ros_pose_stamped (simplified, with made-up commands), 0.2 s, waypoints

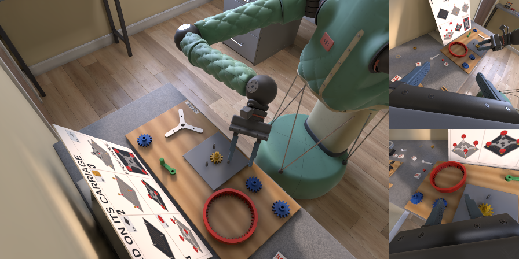R 652 256 82, 52 58 -62, 74 -67 0, 49. L 523 605 250, 62 -53 -57, -65 -76 0, 110. Camera 913 569 757, -21 -55 -81, -93 36 -1
right_pose: {position: {x: 0.6521, y: 0.2558, z: 0.0816}, orientation: {x: -0.823, y: -0.367, z: -0.397, w: 0.176}}
right_gripper: {position: 0.0485}
left_pose: {position: {x: 0.5228, y: 0.6052, z: 0.2503}, orientation: {x: 0.832, y: -0.308, z: 0.433, w: 0.161}}
left_gripper: {position: 0.1100}

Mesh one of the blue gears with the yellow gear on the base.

right_pose: {position: {x: 0.6230, y: 0.2969, z: 0.0796}, orientation: {x: -0.795, y: -0.425, z: -0.381, w: 0.204}}
right_gripper: {position: 0.0525}
left_pose: {position: {x: 0.5227, y: 0.6048, z: 0.2509}, orientation: {x: 0.832, y: -0.308, z: 0.433, w: 0.160}}
